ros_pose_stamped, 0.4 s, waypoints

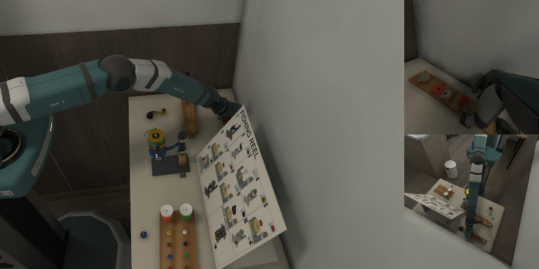R 737 343 29, -4 27 -96, 100 7 -2, 18, tips 17 24 107, 17 69 107, 7 44 74. Base. Camera 529 -512 973, 7 63 -77, 100 -7 4
pose: {position: {x: 0.7365, y: 0.3425, z: 0.0294}, orientation: {x: -0.675, y: -0.725, z: -0.088, w: 0.108}}
gripper: {position: 0.0175}
thumb: {thumb_x: 0.0168, thumb_y: 0.0241, thumb_z: 0.1069}
index: {index_x: 0.0171, index_y: 0.0694, index_z: 0.1072}
middle: {middle_x: 0.0066, middle_y: 0.0440, middle_z: 0.0741}
base: {forward: 0.0000, left: 0.0000, turn_left: 0.000}

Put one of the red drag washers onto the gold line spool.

pose: {position: {x: 0.7367, y: 0.3516, z: 0.0092}, orientation: {x: -0.672, y: -0.728, z: -0.088, w: 0.108}}
gripper: {position: 0.0177}
thumb: {thumb_x: 0.0168, thumb_y: 0.0234, thumb_z: 0.1067}
index: {index_x: 0.0166, index_y: 0.0696, index_z: 0.1073}
middle: {middle_x: 0.0066, middle_y: 0.0441, middle_z: 0.0741}
base: {forward: 0.0002, left: 0.0000, turn_left: -0.001}
